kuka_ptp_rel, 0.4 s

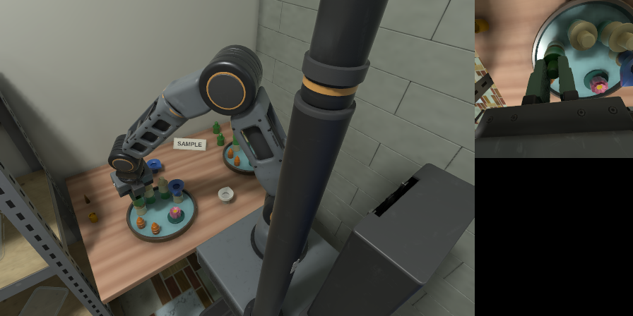R joints -40 21 116 -17 33 53, 416 257 110, 25 0 -97, 0 -100 0, 15. Torso joints 518. Base. Camera -175 357 704, 59 -48 -65, -61 -79 4

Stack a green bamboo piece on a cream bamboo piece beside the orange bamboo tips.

PTP_REL {A1 0.01, A2 1.77, A3 0.29, A4 -0.99, A5 -1.94, A6 1.17}
GRIP(9.2)
